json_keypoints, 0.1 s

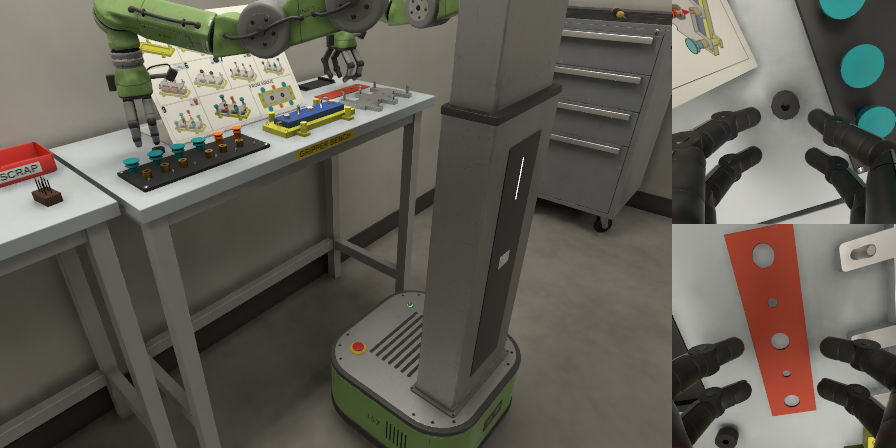R 503 -207 902, -1 1 -100, -99 14 1, 55, tips 18 -37 138, 18 34 134, -18 34 134, -18 -34 134. L 480 452 908, 0 0 -100, -91 42 0, 37, tips 18 26 147, 18 -27 147, -18 -26 147, -18 27 147. Base. Camera -509 877 1258, 60 -62 -51, -72 -69 -2
{"right": {"points": [504.9, -207.4, 1022.0, 540.3, -212.0, 901.5, 466.1, -201.5, 902.5], "thumb": [18.4, -36.9, 137.9], "index": [18.4, 34.1, 134.3], "middle": [-18.4, 34.1, 134.2], "ring": [-18.4, -34.4, 133.9]}, "left": {"points": [480.4, 452.2, 1027.9, 454.6, 463.8, 907.9, 506.1, 440.0, 908.0], "thumb": [18.4, 26.2, 146.7], "index": [18.4, -26.6, 146.6], "middle": [-18.4, -26.5, 146.7], "ring": [-18.4, 26.6, 146.6]}, "base": [0.0, 0.0, 0.000]}

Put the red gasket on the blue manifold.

{"right": {"points": [507.2, -210.9, 1004.4, 540.8, -211.1, 884.1, 471.8, -211.0, 884.6], "thumb": [18.4, -33.9, 138.9], "index": [18.4, 29.1, 133.3], "middle": [-18.4, 29.1, 133.2], "ring": [-18.4, -28.4, 132.9]}, "left": {"points": [480.2, 452.4, 1028.0, 454.4, 463.9, 908.0, 505.8, 440.2, 908.0], "index": [18.4, -26.6, 146.7], "middle": [-18.4, -26.8, 146.8]}, "base": [-0.2, 0.2, 0.000]}
